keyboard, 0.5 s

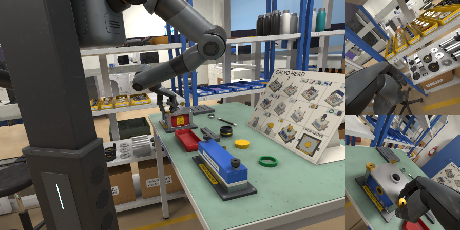R -47 270 1021, 0 100 -1, 87 0 49, 23, tips 16 27 124, 25 66 125, 6 66 124, -14 43 57. L -592 289 1117, 1 100 0, 46 -1 -89, 12, tips 16 -32 123, 25 -61 124, 6 -61 125, -13 -40 67. Base. Camera 377, -2 28 96, 100 8 0

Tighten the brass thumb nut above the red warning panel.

R> r1 q59 z4 thumb 0 -1 0 index 0 1 0 ring 0 -1 4
